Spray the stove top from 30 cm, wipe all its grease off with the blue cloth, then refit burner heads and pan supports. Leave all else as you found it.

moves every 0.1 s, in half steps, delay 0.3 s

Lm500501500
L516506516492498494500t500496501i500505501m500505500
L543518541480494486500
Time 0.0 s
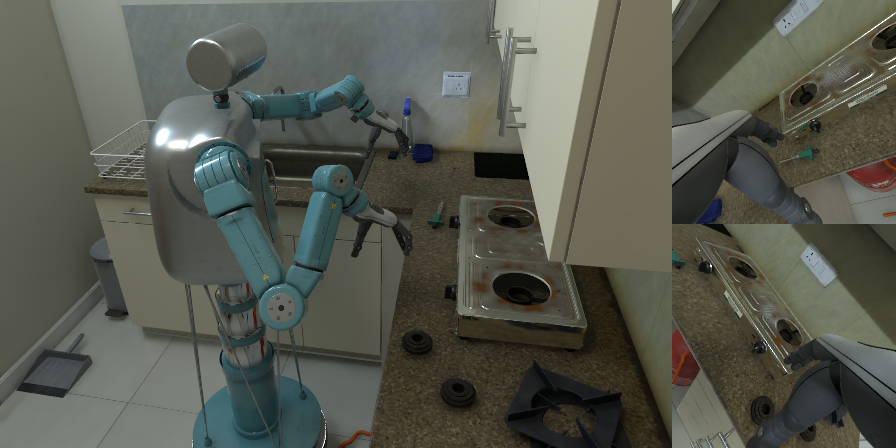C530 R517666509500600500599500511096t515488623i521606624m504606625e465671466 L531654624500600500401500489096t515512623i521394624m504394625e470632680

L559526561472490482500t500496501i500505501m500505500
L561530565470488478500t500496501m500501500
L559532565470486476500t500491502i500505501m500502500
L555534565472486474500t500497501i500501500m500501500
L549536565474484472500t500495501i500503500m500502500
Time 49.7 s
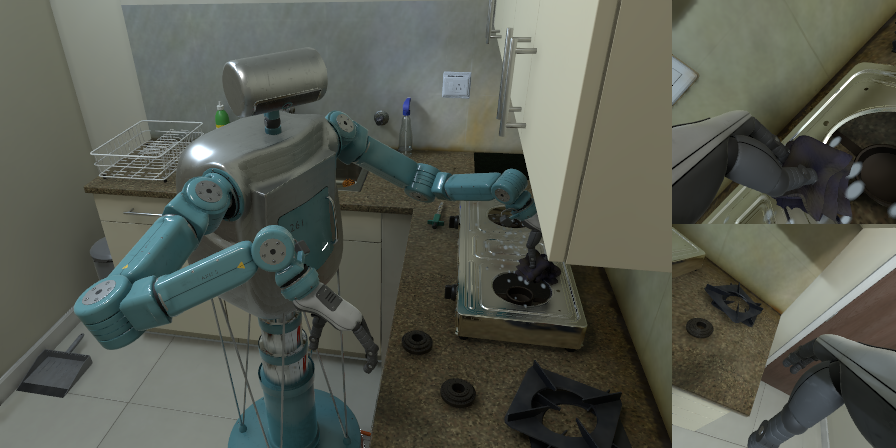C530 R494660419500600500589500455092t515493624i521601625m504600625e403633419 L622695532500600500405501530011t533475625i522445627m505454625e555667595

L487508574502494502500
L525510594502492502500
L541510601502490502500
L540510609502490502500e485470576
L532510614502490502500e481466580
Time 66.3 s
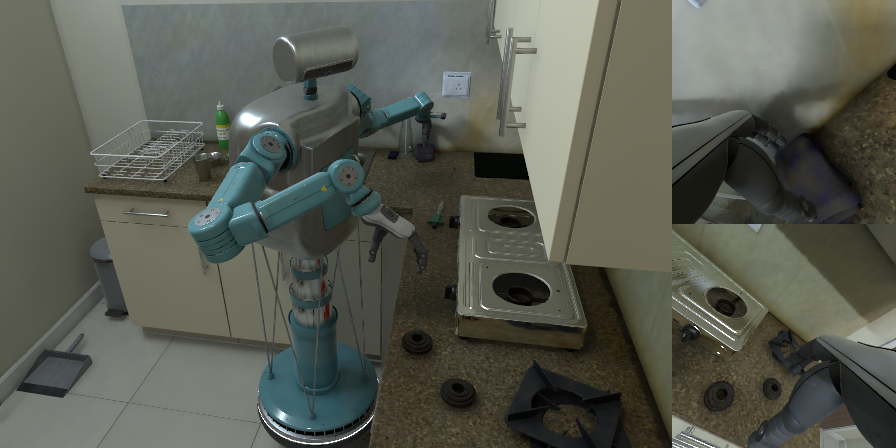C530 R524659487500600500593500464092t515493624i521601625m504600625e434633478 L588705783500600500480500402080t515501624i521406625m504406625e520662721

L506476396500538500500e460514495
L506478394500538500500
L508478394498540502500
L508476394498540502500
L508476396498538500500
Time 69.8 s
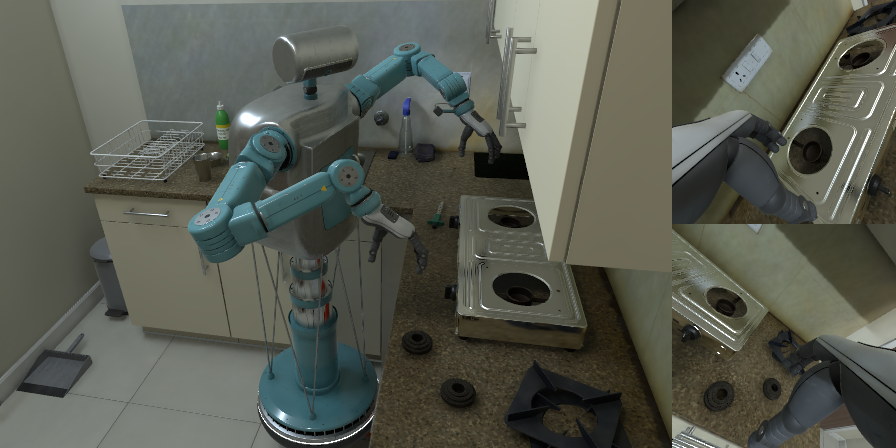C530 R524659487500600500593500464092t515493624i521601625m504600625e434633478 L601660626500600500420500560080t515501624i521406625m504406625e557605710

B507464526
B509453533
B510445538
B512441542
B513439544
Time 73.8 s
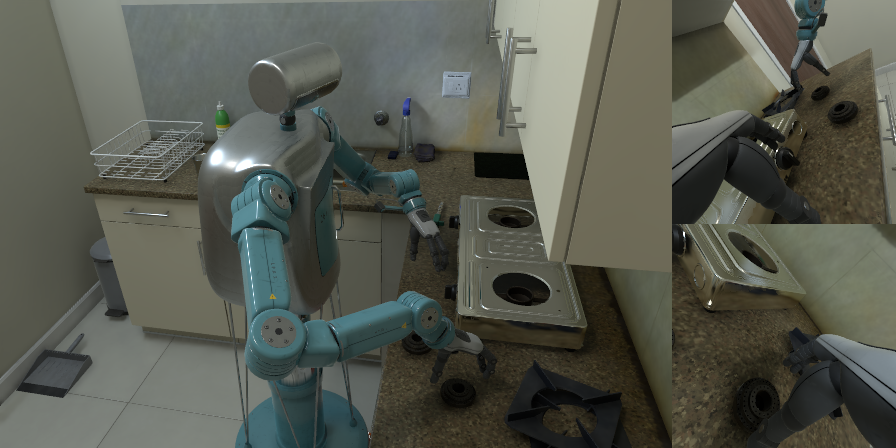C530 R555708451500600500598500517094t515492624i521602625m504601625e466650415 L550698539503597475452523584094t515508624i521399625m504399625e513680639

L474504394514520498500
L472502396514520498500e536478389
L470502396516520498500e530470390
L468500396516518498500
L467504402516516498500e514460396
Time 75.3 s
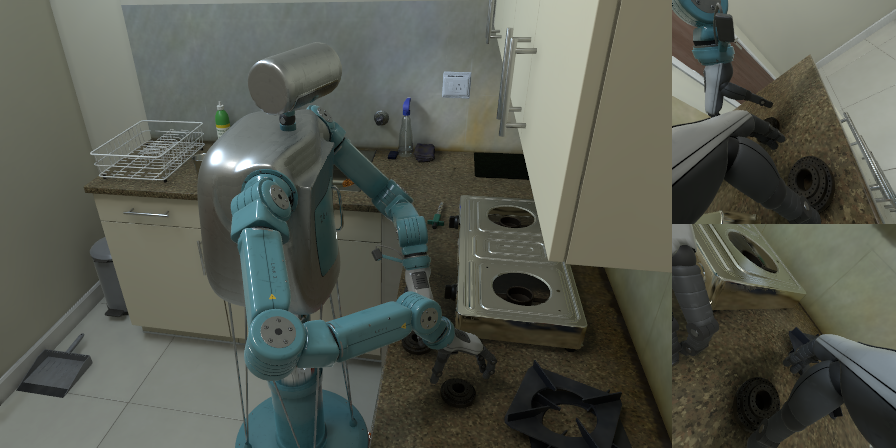C530 R555708451500600500598500517094t515492624i521602625m504601625e466650415 L537708490500600500482500598094t515508624i521399625m504399625e532674585

R500548502i500495500m500495500 L502548504t500495500i500505500
R500544502t500504500i501496500m500495500 L502544502t500495500i500504500m500505500
R500538500t500504500i501495500m500495500 L500538500t500495500i500504500m500505500
R498530500t500505500i500496500m500495500 L500530500t500495500i500504500m500505500
R498516500t500504500i500496500m500495500 L500516500t500495500i500504500m500505500
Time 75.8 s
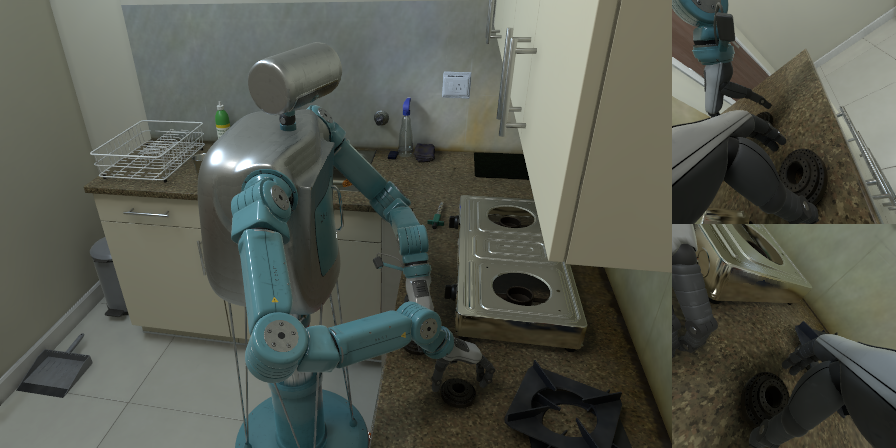C530 R555714452500600500598500517085t515497625i521597625m504597625e467653416 L538714491500600500483500599085t515503624i521404626m504403625e530676586

R500504500t500504500i500495500m500495500 Lt500496500i500504500m500505500
Rt500504500m500495500 Lt500501500i500504500m500505500
Rt500504500i500495500m500499500 Li500504500m500505500
Ri500498500m500499500 Lt500495500i500502500m500501500
Rt500514500i500492500m500495500 Lt501482499i500507500m500502499
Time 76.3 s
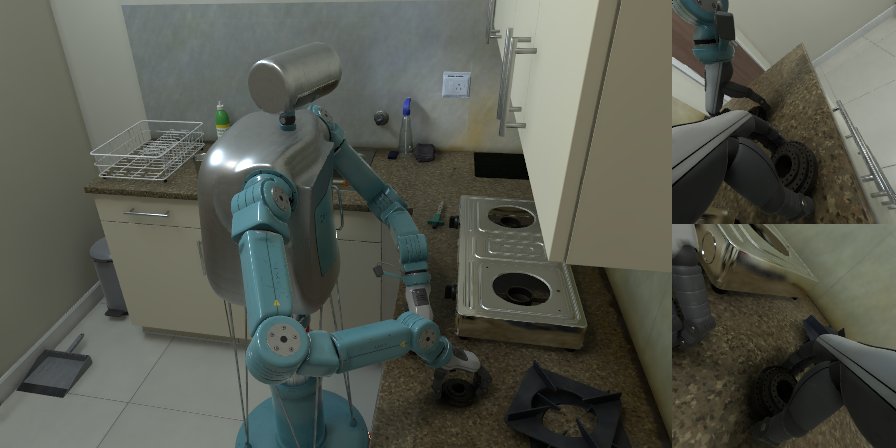C530 R555720452500600500598500517071t515503625i521589625m504589625e467656417 L538721491500600500483500599071t515496624i521410625m504411625e529678587

Rt501525498i499485499m500492499 Lt501472498i500513500m500506499
Rt501527498i499483499m500491499 Lt501472498i500516500m500509499
Rt501528497i499481499m500489499 Lt501472497i500519499m500512499
Rm501488499
hold
R500492500t502528497 L500486500
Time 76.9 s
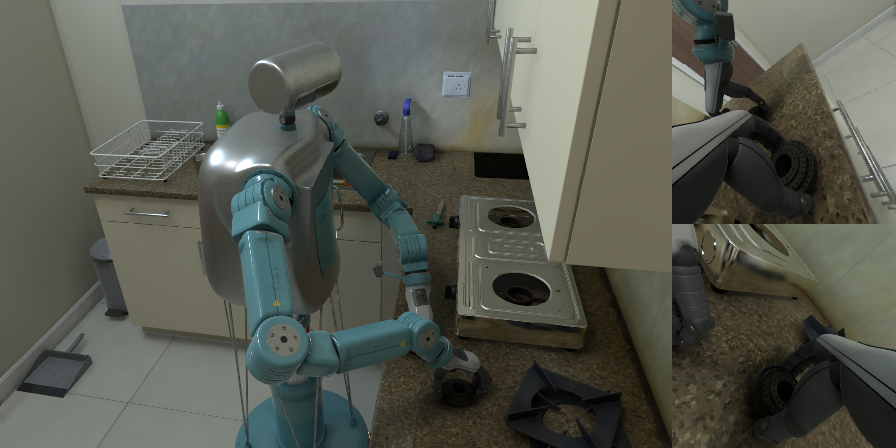C530 R555720452500600500598500517066t515506624i521587625m504587625e467656418 L538721491500600500483500599066t515493625i521412626m504412625e529678587

R500478500 L500464500
R502464502 L500436498
R504458506 L500412500
R508452510 L506402508500498500500
R512450516 L518406524500496500500
R520450526 L537424545500490502500
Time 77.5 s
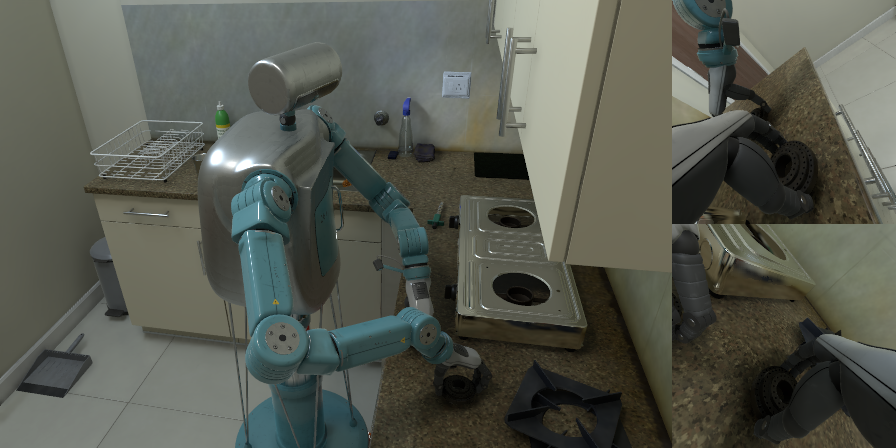C530 R555718452500600500598500517066t515505625i521586626m504587626e467654417 L538716491500600500483500599066t515493625i521412626m504413625e530676586

R529458536 L553448565500486502500
R535464542e544508513 L563468579500484500500
R537468545 L565476583502484500500
R537468545 L565478585502484500500
R537468545 L565478585500484500500
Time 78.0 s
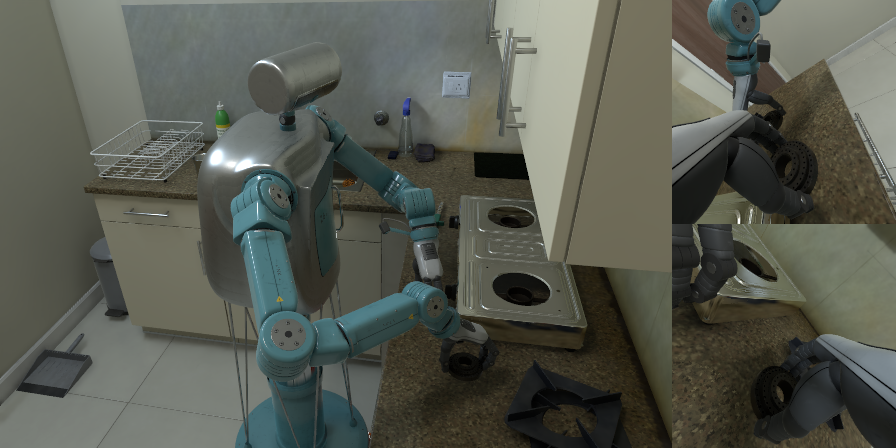C530 R559705457500600500598500517066t515505625i521586626m504587626e472653417 L545693500500600499477500597066t515493625i521412626m504413625e537669591

R537468547 L567480585500484500500
R537470549 L567480583500484500500e507478568
R539472547 L565482583502484500500
R539472547500500498500 L565484583502484500500
R539476547 L567488585500482500500
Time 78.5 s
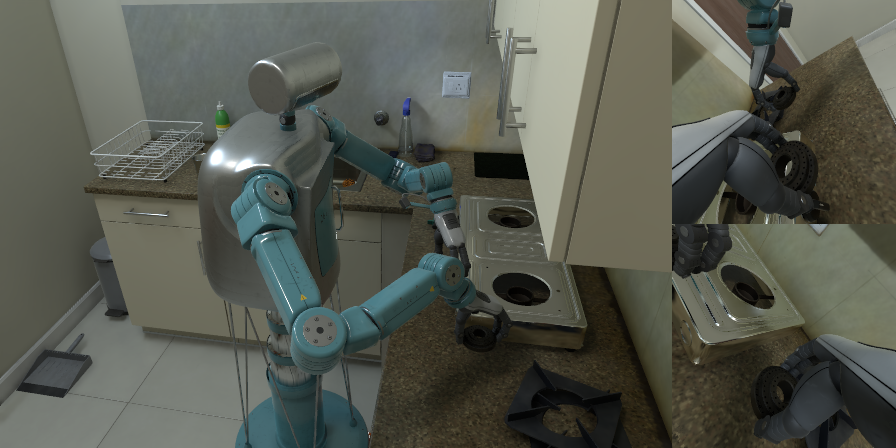C530 R568697468500600500598500517066t515505625i521586626m504587626e485656424 L560687520500600499464500593066t515494625i521412626m504413625e540667610

R539480549 L567490585500482500500
R541484549 L567494585500484500500
R541486551 L567496585500484500500
R541490551 L567500585502482500500
R541492551 L567504585502482500500
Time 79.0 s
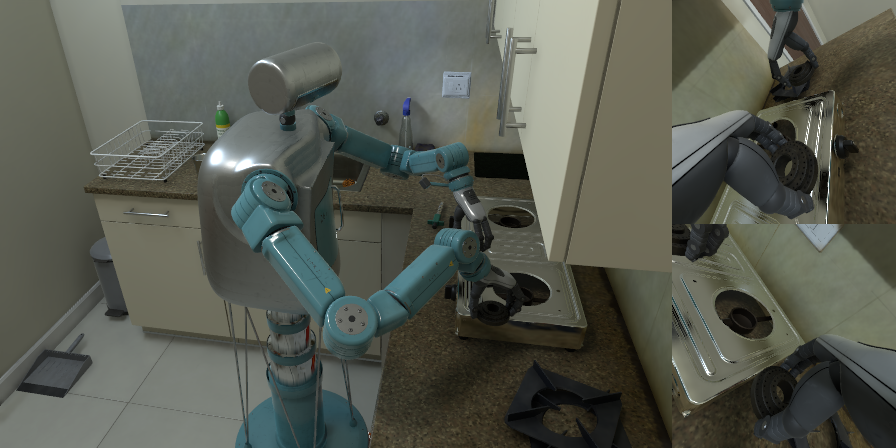C530 R578690481500600500598500517066t515505625i521586626m504587626e499657433 L577683542500600500450500587066t515494625i521412626m504413625e540662626

R541496551 L567506585500484500500
R541500551 L567510585500484498500
R543502551 L565512585500482498500
R543502551 L565514585500482500500
R541502551e535486552 L567514585502484500500
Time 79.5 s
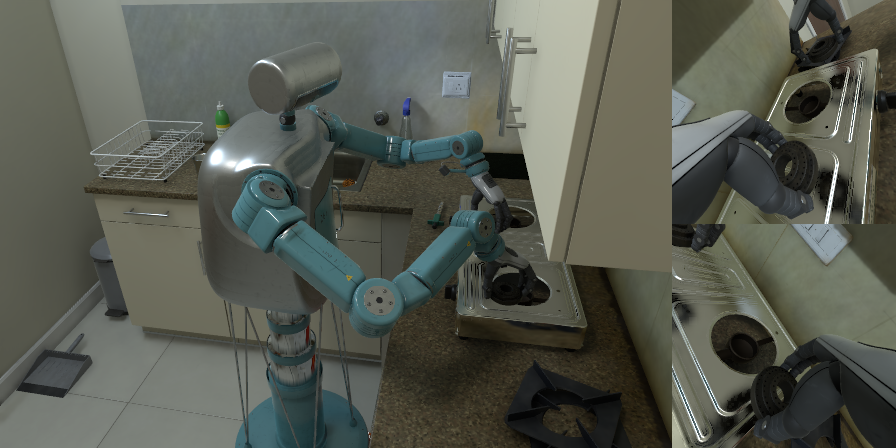C530 R589688496500600500598500517066t515505625i521586626m504587626e511657446 L597684567499600500437500577066t515493625i521412626m504413625e537658637

R541504553e533484554 L567512583502484498500
R539508547 L565512583500482498500
R531514540 L565514585500482500500
R522522530 L557524573500486500500
R518528524 L541540549502490498500
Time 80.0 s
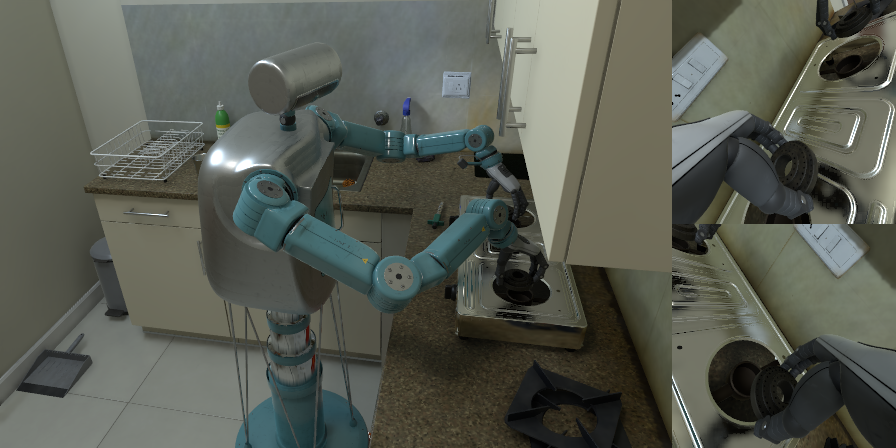C530 R599689508500600500598500517066t515505625i521586626m504587626e520654460 L612687588499600500427500568066t515493625i521412626m504413625e536655640

R512526516 L522540528502494498500
L508522512
R500502500
hold
Li498519498m501511498
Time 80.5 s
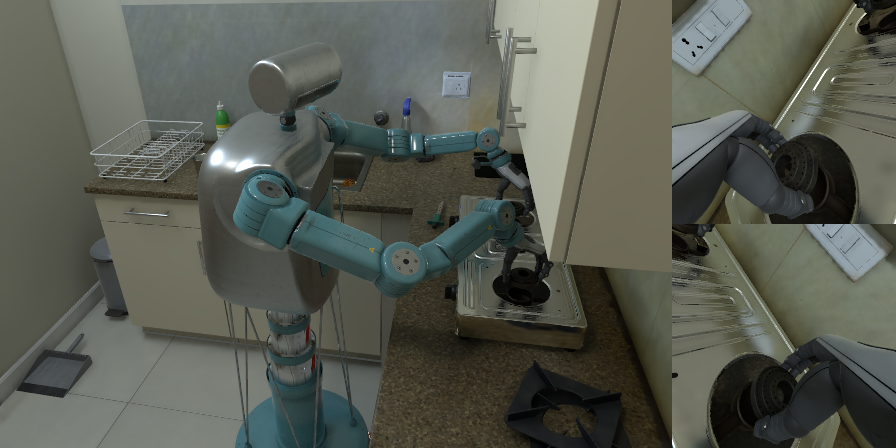C530 R606695517500600500598500517066t515505625i521586626m504587626e524654470 L627695606500600500418500558066t515493625i521412626m504413625e539654637

R500502500 L498502500
R498510500 L498510502
R498520500498500502500 L496518504
R498526500 L496524504
R500526500 L498524504
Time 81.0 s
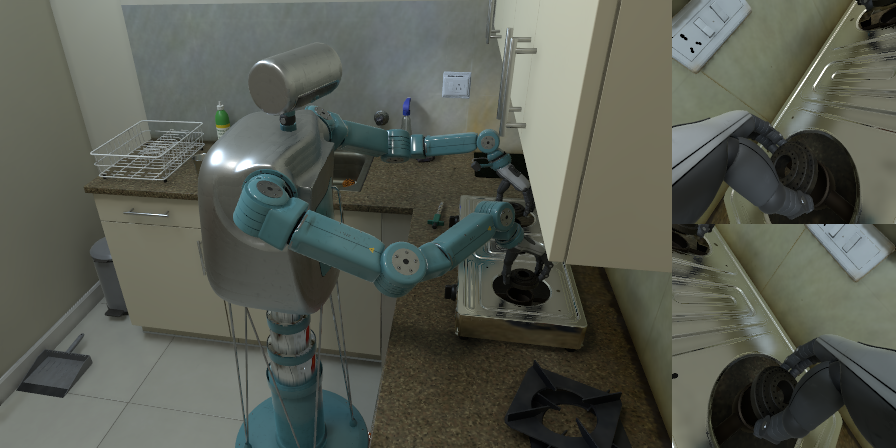C530 R607695518500600500598500517066t515505625i521586626m504587626e523654471 L627696607500600500418500558066t515494625i520413625m504413625e539654637

R500522500 L500520500
R500518500 L500516500
R498516500 L500514500
R500512500 L500512500
R500510500 L500510500
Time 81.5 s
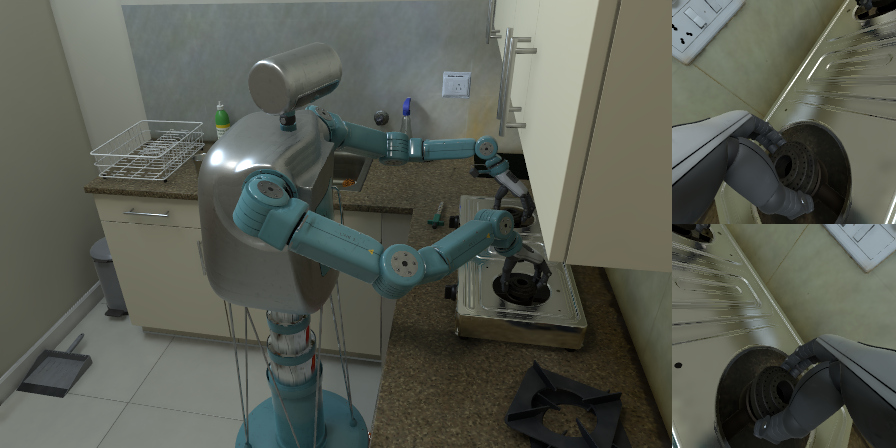C530 R606702517499600499598501517066t515505625i521586626m504587626e523656472 L626702607500600500418500558066t515494625i520413625m504413625e538656637

R500508500 L498508500
hold
hold
hold
R500502500t501515500i500491500m500495500 L500502500t500485500i500509500m501505500
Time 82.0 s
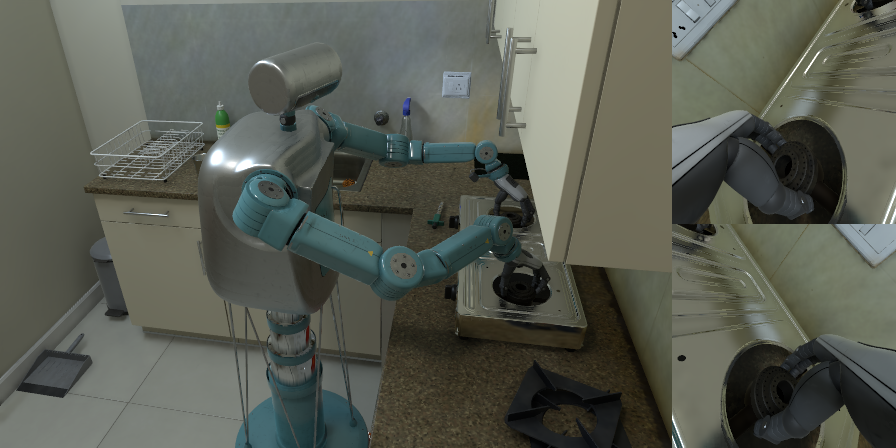C530 R606705518499600499598501517066t515505625i521586626m504587626e522658473 L626705607500600500418500558066t515494625i520413625m504413625e538657636

Rt500499500i500499500m500499500 Lt501500500i500501500m500501500
Ri500501500m500501500 Lt500501500i500499500m500499500
Rt500499500i500502500m500502500 Lt500501500i500499500m500499500
Rt500499500i500502500m500502500 Lt500501500i500498500m500498500
Rt500498500i500502500m500503500 Lt500502500i500498500m500497500
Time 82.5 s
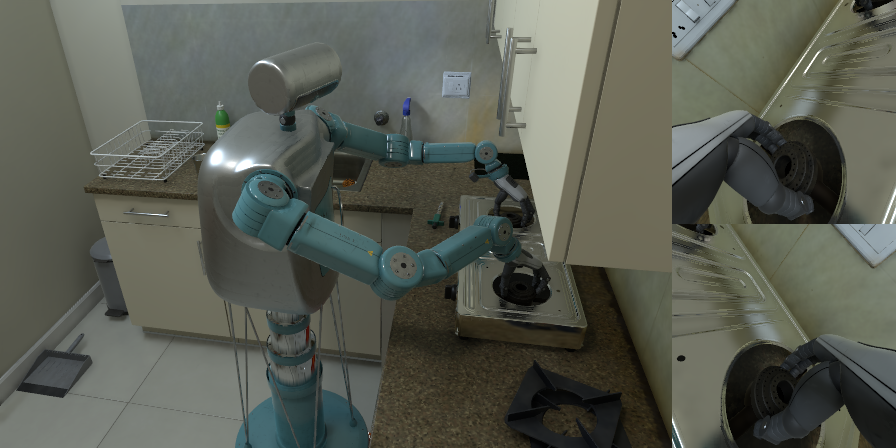C530 R606705518500600499598501517067t515505625i522587626m504587626e522658473 L626705607500600500418500558067t515494625i520412625m504413625e538657636

Rt500493500i500508500m500508500 Lt500507500i500492500m500491500
Rt500493500i500509500m500508500 Lt500508500i500492500
hold
Li501499500
hold
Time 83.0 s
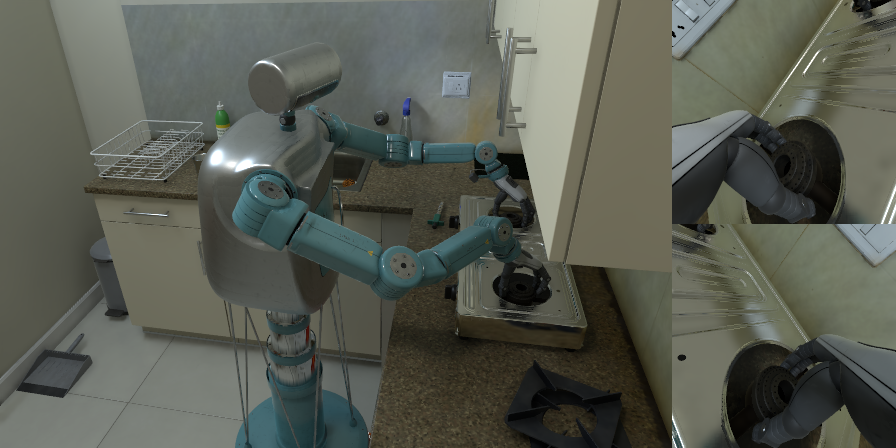C530 R606705518499600499598501517077t515500624i522592626m504592626e522658473 L626705607500600500418500558077t515499625i520407625m504407625e538657636

hold
R500498500 L500498500
R500496500 L500496500
R500482500 L500484500
R500464500 L500464500
R500444500 L500444502
R500430498 L500428500
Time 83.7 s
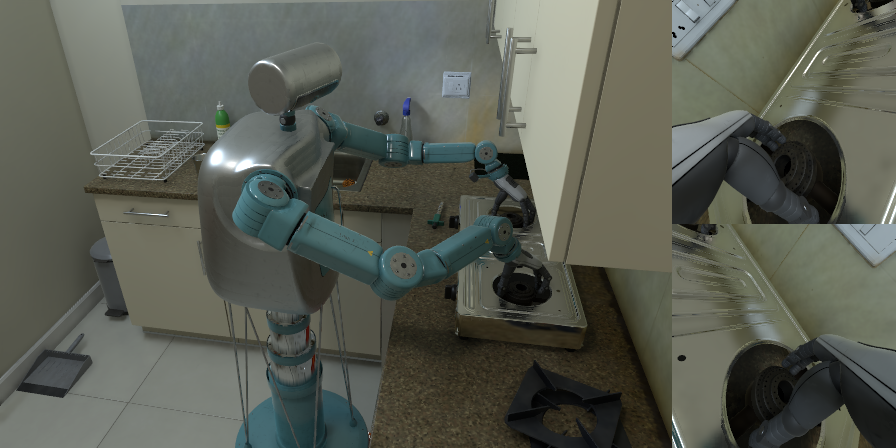C530 R606705518499600499598501517088t515495624i522599626m504598626e522658473 L626705607500600500418500558088t515505624i521402625m504402625e538657636

R498438500 L500438500
R500466500 L500466500
R500492500 L500492500500500502500
hold
hold
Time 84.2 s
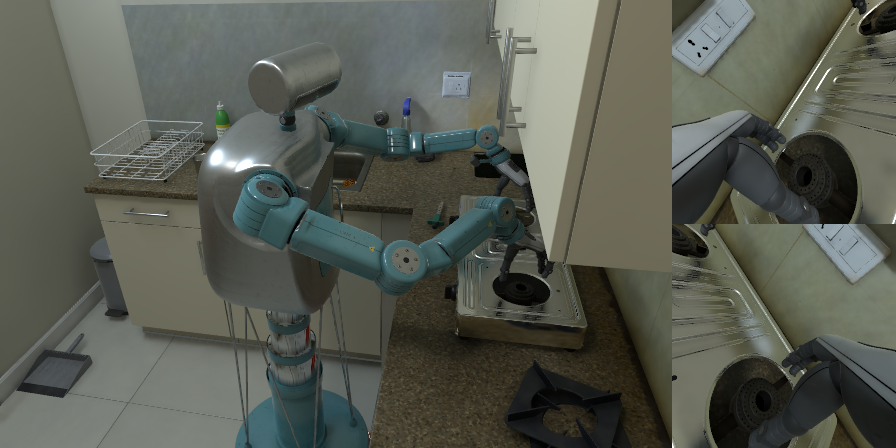C530 R606691517500600499598500517088t515495624i522599626m504598626e524653471 L626691607500600500418500558088t515505624i521402625m504402625e539653638

R474488470500504500500t500503500i499498500m500498500e487502458 L476486498500496500500t500498500i500503500m501503500e484498528
R449474441500506500500t500502500i499499500m500500499e473506420 L454470497500492500500i500502500m501501500
R435468423502508500500t500506501i500497501m500499500 L442464497500490500500t500494501i500504501m500502500
R435468425502506502500t500502500i500497500m500498500 L442464495500490500500t500497500i500501500m500502500
R437470425500506502500t500503500i500498500m500498500 L444466497500490500500t500497500i500503500m500501500
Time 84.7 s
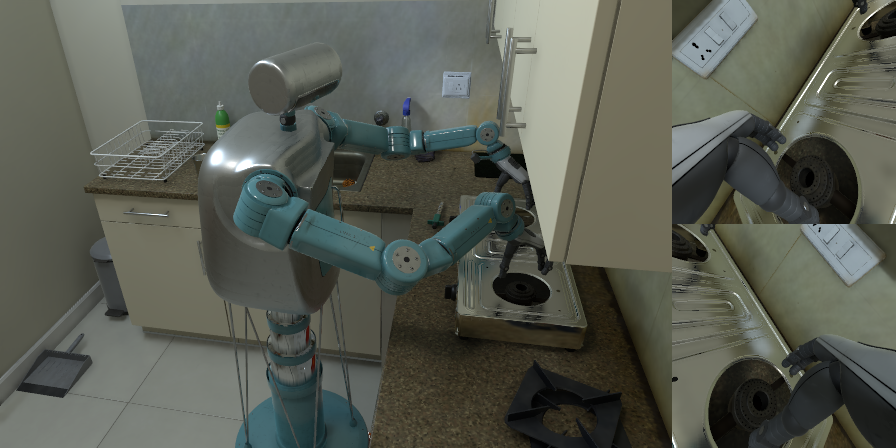C530 R605689516500600499599501516087t515496624i521598626m504598626e523652468 L625689607499600500418499557087t515505625i521403625m504402625e538652640

R437468425500508502500t500499499i500501499 L444466497500490500500t500501500i500500499m500501500
R435468425500508502500t500499500i500501500 L442464497498492500500t500499500i500501500m500502500
R435468425500506500500t500505500i500497500m500498500 L444462497498492502500t500501500i500499500m500501500
R435468425500506500500t499500500i500499500m500499500 L444464497500490502500i500499500
R437468425500508502500t500499500 L444464497500490500500
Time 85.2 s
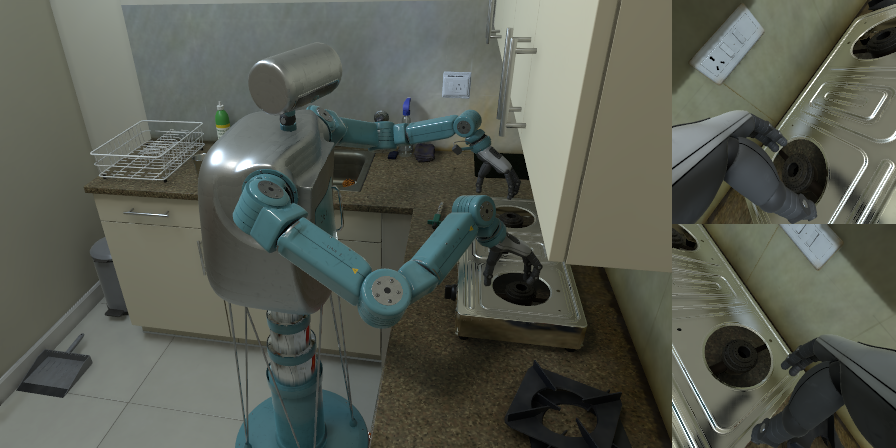C530 R588681496500600500599500510080t515500625i521595626m504595625e513654446 L610680606500600501413500549079t515500625i521407625m504405625e529651653

R437468425500508502500e439476439 L444466497500492500500
R435468427500506502500e433472439 L444464497500492502500
R435468427500506502500e429470443 L444464495500490502500
R437468425500508502500 L444464495500490500500
R439468425500508500500 L444464497500490500500
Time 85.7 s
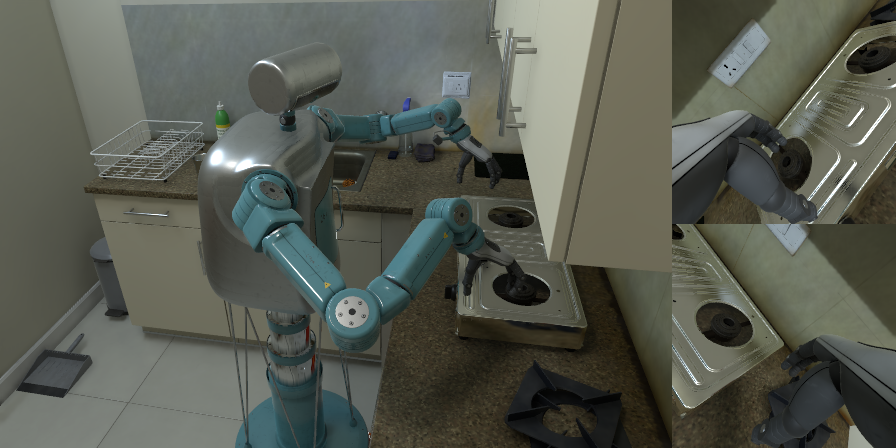C530 R573673478500600500600500504079t515500625i521594626m504594625e498651428 L596671605501600500409500542080t515501625i521406625m504406625e522647661

R437468427500506500500 L448466499500492502500
R437468427500506502500 L466480498
R443470433500506502500
R465482458500504500500 L500500500
R486494484500502500500 L502500500500500500500
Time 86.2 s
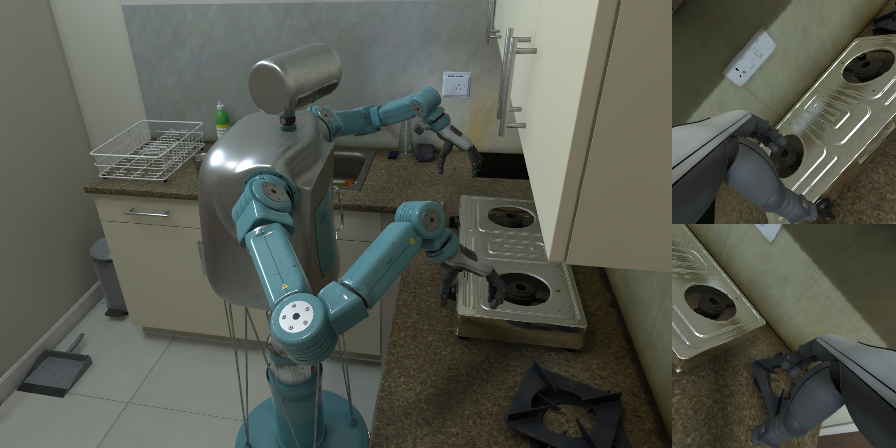C530 R555664456500600500600500497080t515499625i521594626m504594625e477642415 L580661604500600500406500533080t515501625i521406625m504406625e517641666

hold
R502500500
hold
B500502503
B502507514
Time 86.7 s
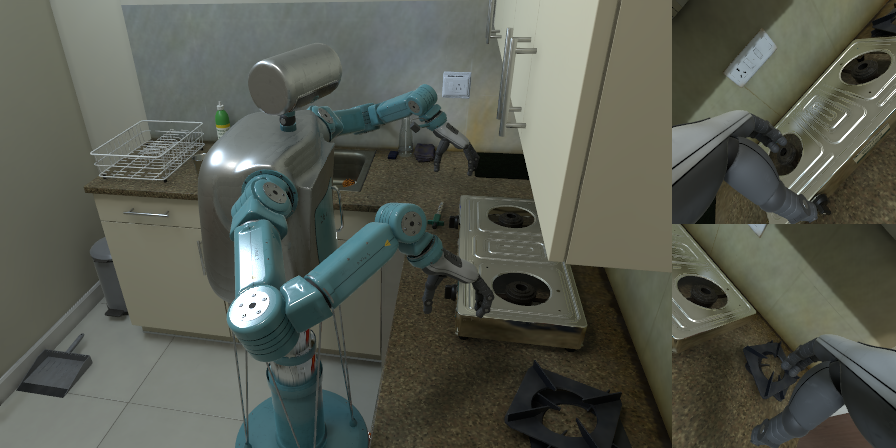C530 R547660447500600500600500494080t515499625i521594626m504594625e464635411 L578660604500600500406500533080t515501625i521406625m504406625e517641666

B503514528
B505521543
B506527555
B506531563
B506534569
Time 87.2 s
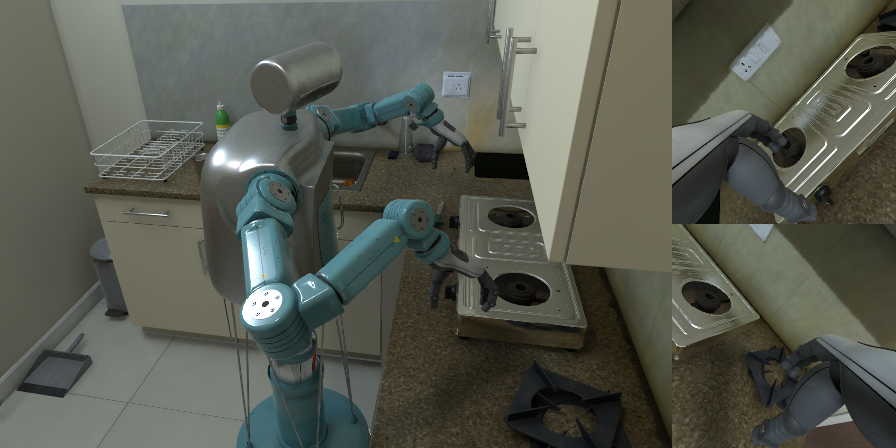C530 R552660453500600500600500499080t515499625i521594626m504594625e472635414 L577660611500600501404500529080t515501625i521406625m504406625e513641672

B506535571
B506534570
B506532566
B506528558
B505523547
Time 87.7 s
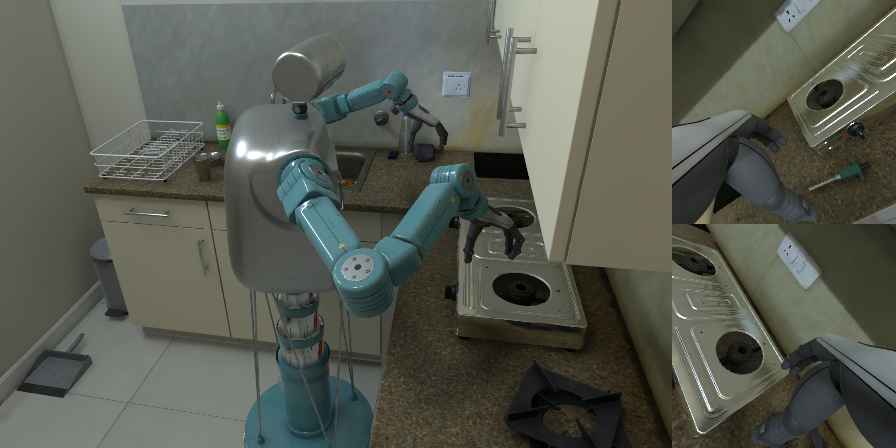C530 R577660496500600500597500522080t515499625i521594626m504594625e508635438 L564660655500600500400500505080t515501625i521406625m504406625e487641698

B504516534
B502509520
hold
hold
hold
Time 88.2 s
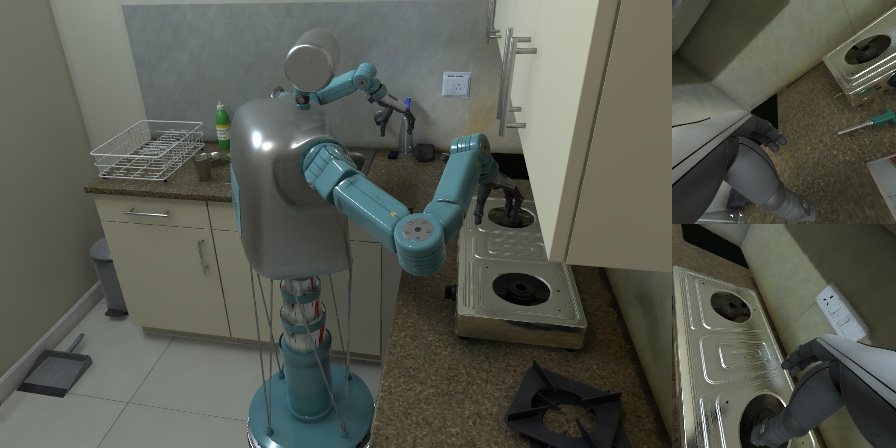C530 R590660536500600500591500542080t515499625i521594626m504594625e534635465 L544660689500600500401500485080t515501625i521406625m504406625e460641715

hold
hold
hold
hold
R500510468500516500500t500504500i500496500m500495500
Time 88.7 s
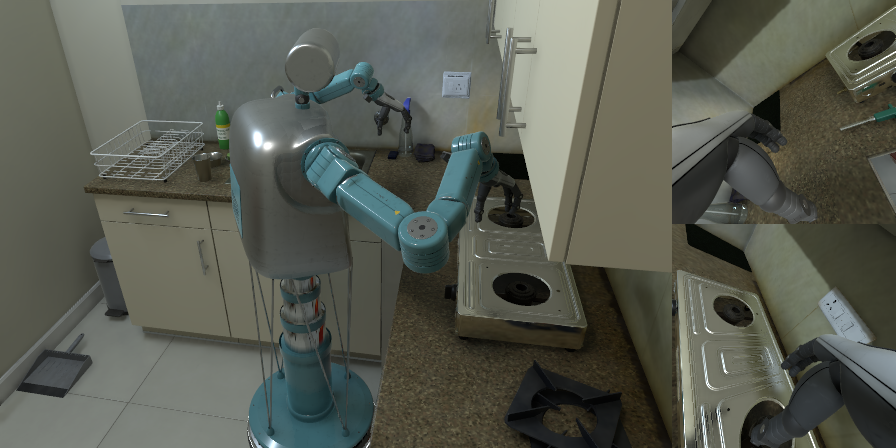C530 R590660537500600500590500543080t515499625i521594626m504594625e535635466 L543660690500600500401500484080t515501625i521406625m504406625e459641716

R499520438500530500500t500509500i500491500m500490500
R497522422500538500500t500511500i500489500m500488500
R497522422500538500500t500511500i500489500m500488500
R499524424500538500500t500510500i500489500m500488500
R499524424500538500500t500510500i500489500m500493500
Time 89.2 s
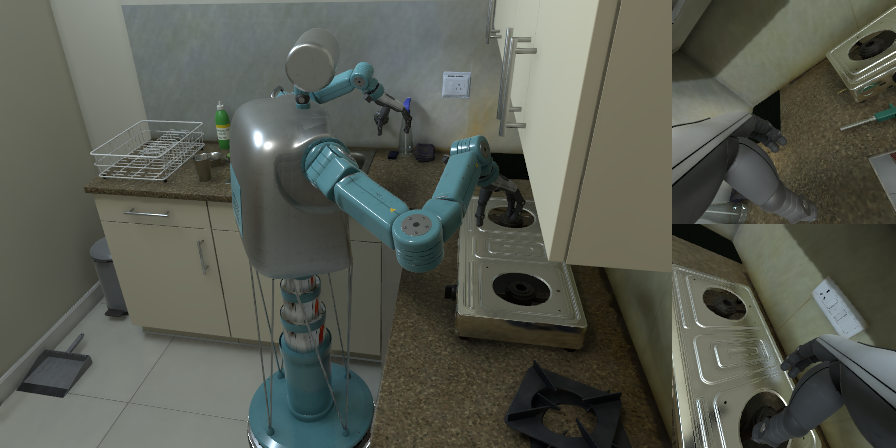C530 R590662531500600500594500533071t515503625i521590626m504589625e530632463 L543660690500600500401500484080t515501625i521406625m504406625e459641716

R497524422500538500500t500509500i500495500m500495500
R497522422500538500500t500503500i500496500m500497500
R499524424500536500500t500503500
R499524424498536500500t500503499i500495499
R499524422498538500500t500502500i500499500
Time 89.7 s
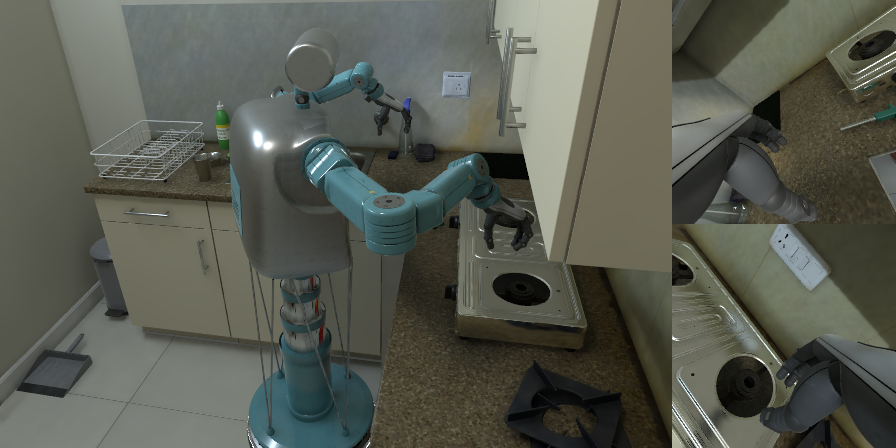C530 R590667513500600500600500502041t515518625i521574626m504574625e516617456 L543660690500600500401500484080t515501625i521406625m504406625e459641716

R499524422500538500500
R497524422500538500500
R497524424500538500500
R499522424498538500500
R499522424498538500500
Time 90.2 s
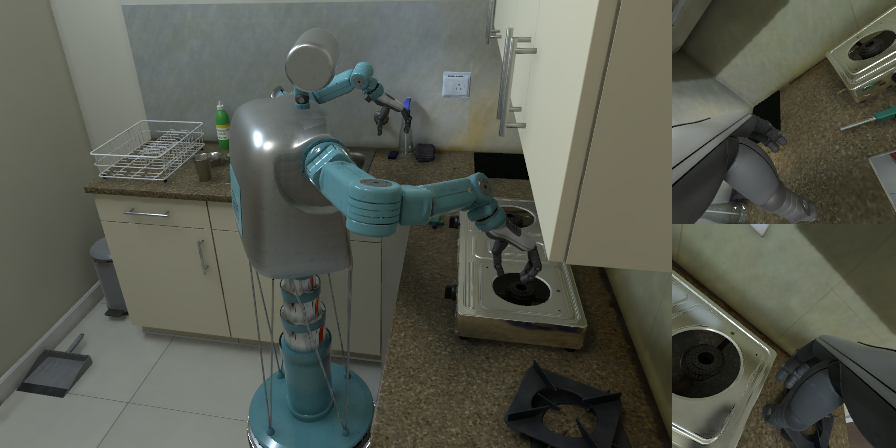C530 R590674493500600500595500468034t515522624i521570625m504572625e510609455 L543660690500600500401500484080t515501625i521406625m504406625e459641716

R497524424500538500500
R497524424500536500500
R499524424498536500500
R499524424498538500500
R499524424500538500500
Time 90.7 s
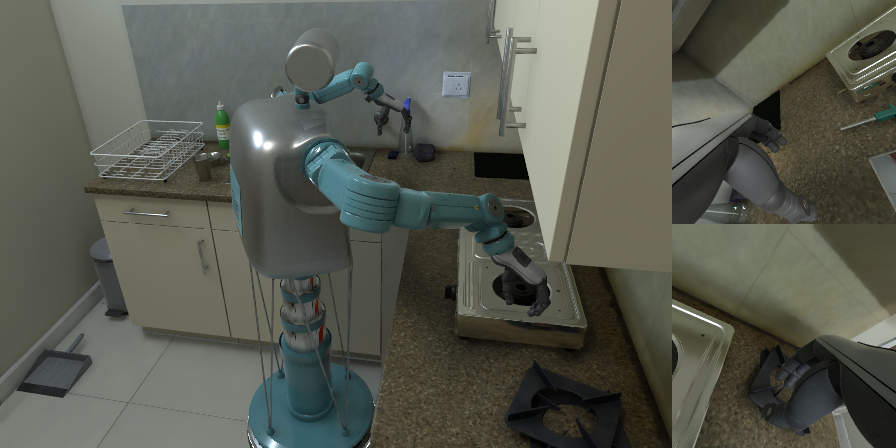C530 R590681471500600501576500435034t515522625i521571626m504572625e508607455 L543660690500600500401500484080t515501625i521406625m504406625e459641716

R499524424500538500500
R497524424500538500500
R499522424498536500500
R499524424498536500500
R497530428500536500500
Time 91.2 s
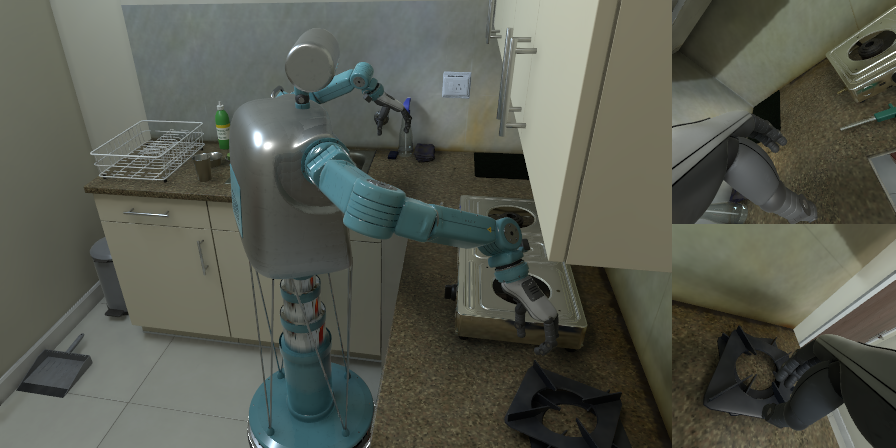C530 R589687450500600501550501413034t515522625i521571626m504572625e511610455 L543660690500600500401500484080t515501625i521406625m504406625e459641716

R499550446500526500500
R500566470498516500500
R500550488
R500520496
hold
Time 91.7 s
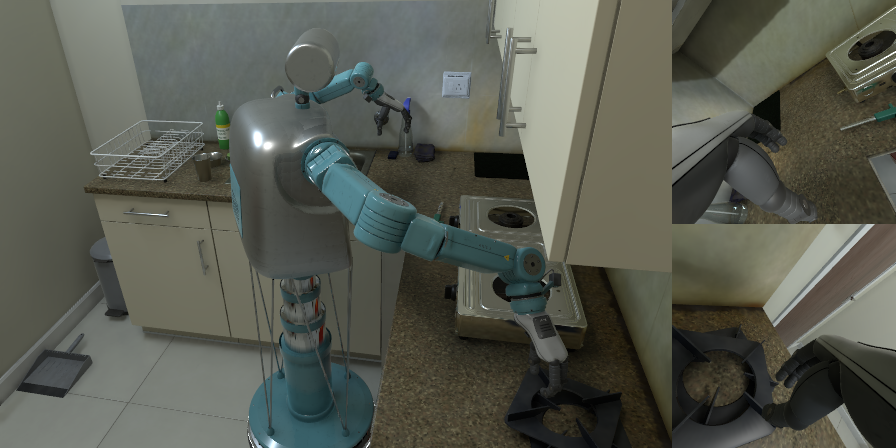C530 R589693433500600501523501403034t515522625i521571626m504572625e516618456 L543660690500600500401500484080t515501625i521406625m504406625e459641716

hold
hold
R500518502t500506500i500494500m500495500
R498536506
R496546506t500506500i500494500m500495500
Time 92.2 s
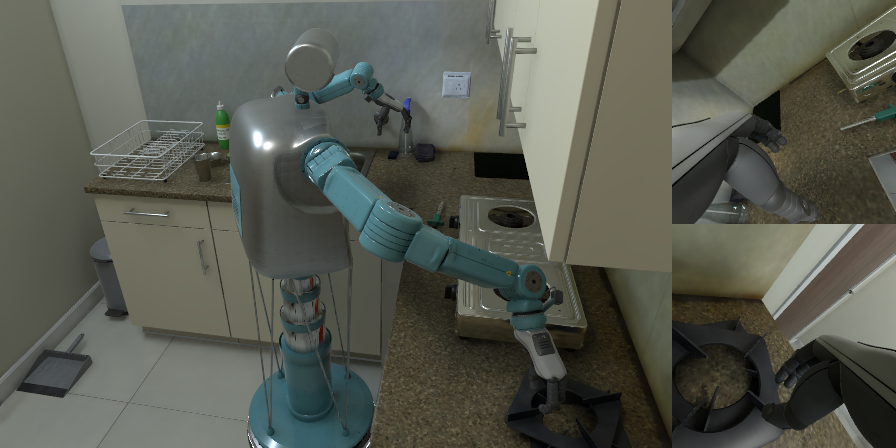C530 R589702430500600500518500402034t515522625i521571626m504572625e518622456 L543660690500600500401500484080t515501625i521406625m504406625e459641716

R498544502t500505500i500494500m500495500
R498538500t500505500i500494500m500495500
R500528502t500505500i500494500m500495500
R500514500t500505500i500493500m500495500
R500506500t500505500i500493500m500495500
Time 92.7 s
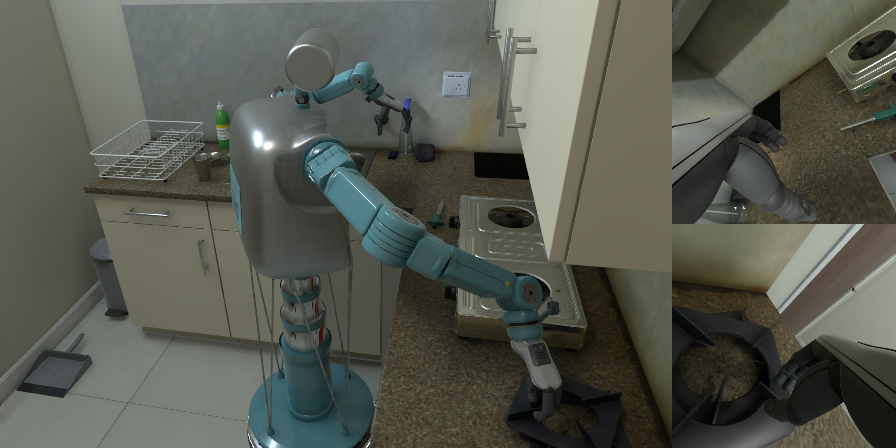C530 R589710431500600500518500402020t515529625i521564626m504566625e520626457 L543660690500600500401500484080t515501625i521406625m504406625e459641716

Rt500506500i500493500m500495500
Rt500506500i500498499m500495500
Rt499506500i500499499m500495500
Ri500499499m500494500
Rt501514495i499488496m500497498
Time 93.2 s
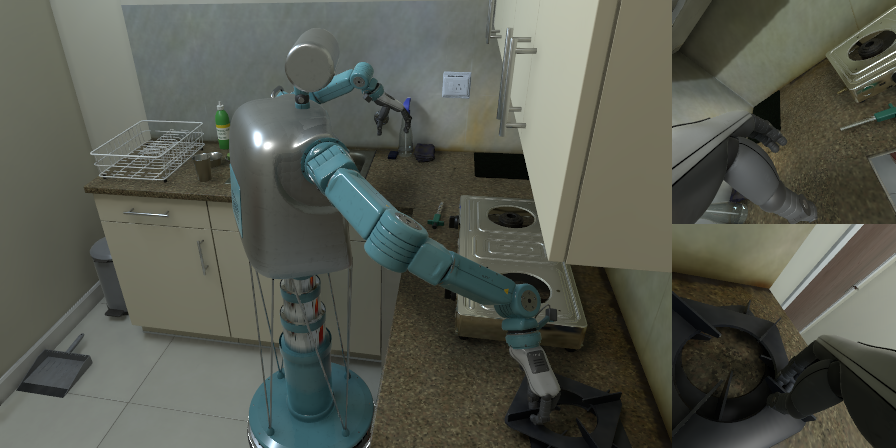C530 R589714431500600500518500402004t516537625i521555627m504558626e521628458 L543660690500600500401500484080t515501625i521406625m504406625e459641716

Rt503526488i498481492m500494496
Rt504535482i497475488m501492494
Rt504534482i497476488
Rt504533483
hold
hold
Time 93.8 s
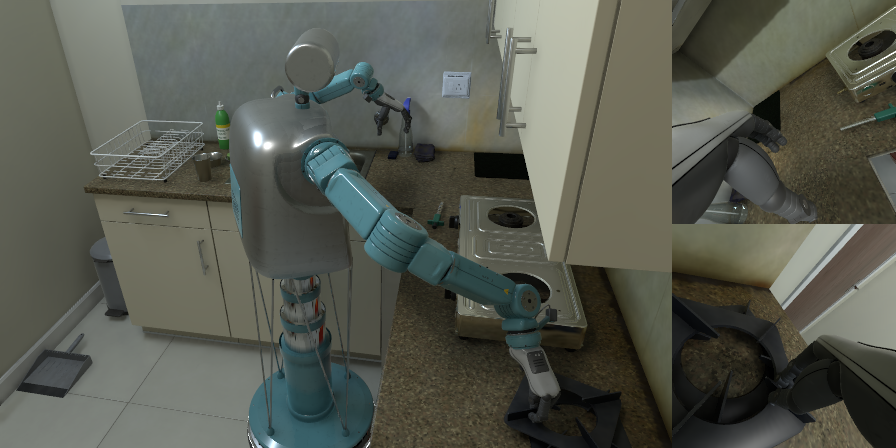C530 R589714431500600500518500402000t516540625i522551626m504553625e521628458 L543660690500600500401500484080t515501625i521406625m504406625e459641716

R500476502498500494500
R498448502496500488500
R500420510494496484500
R504412528496490484500
R517428558498480488500
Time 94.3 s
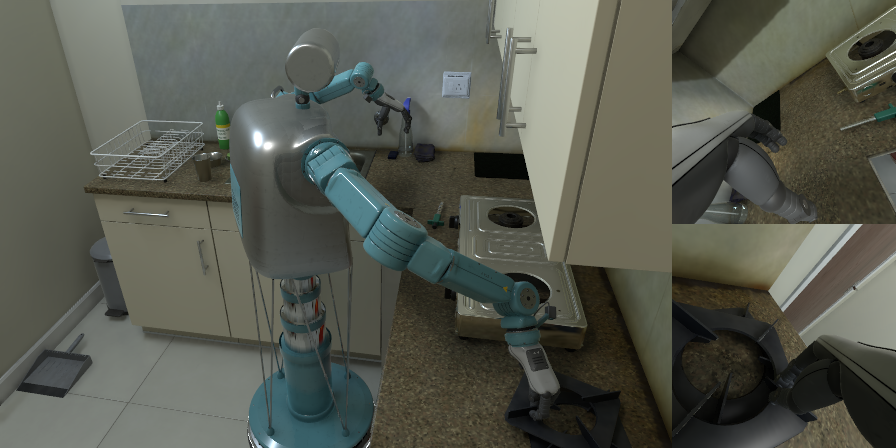C530 R589711431503600499518499402000t515541625i521552626m505553624e520627457 L543660690500600500401500484080t515501625i521406625m504406625e459641716

R525454586500470496500
R531470602500466500500
R532474604500464500500
R532476604502464498500
R530474604502464498500
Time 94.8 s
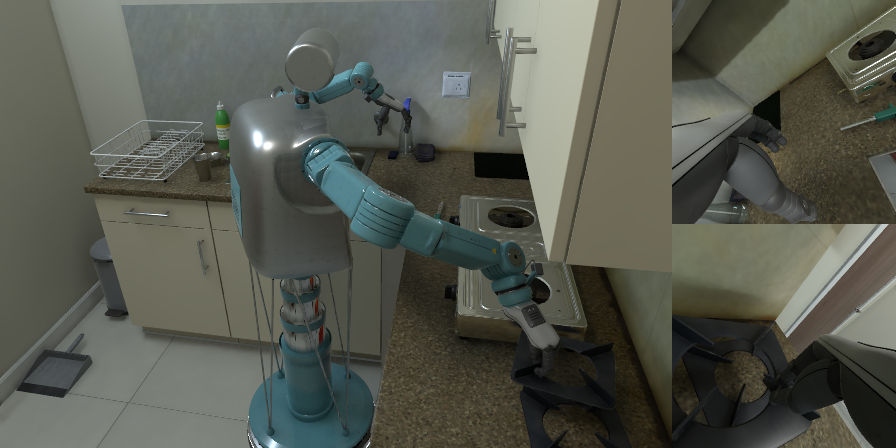C530 R592694445512599498534494406000t515541625i521552626m505553624e514615456 L543660690500600500401500484080t515501625i521406625m504406625e459641716

R532474604502464500500
R532476604502464500500
R532478604502464500500
R532478606502464498500t505532483i497475488m500493497
R532478606502464498500
